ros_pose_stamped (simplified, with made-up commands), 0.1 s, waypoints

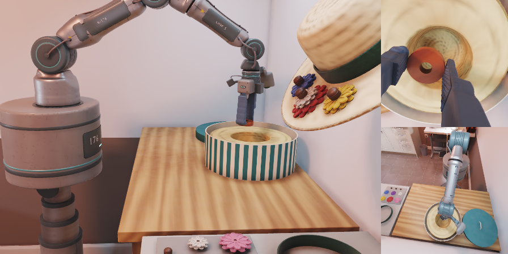R 704 119 162, 0 -1 -100, 37 93 -1, 53. Base. Camera 734 -1193 467, -17 95 -25, 98 18 1
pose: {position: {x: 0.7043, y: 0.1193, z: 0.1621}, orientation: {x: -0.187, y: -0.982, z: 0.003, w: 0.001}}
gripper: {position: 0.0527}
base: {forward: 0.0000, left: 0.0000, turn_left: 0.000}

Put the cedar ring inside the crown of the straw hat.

pose: {position: {x: 0.7198, y: 0.1344, z: 0.1541}, orientation: {x: -0.156, y: -0.988, z: 0.003, w: -0.003}}
gripper: {position: 0.0420}
base: {forward: -0.0001, left: 0.0004, turn_left: 0.000}
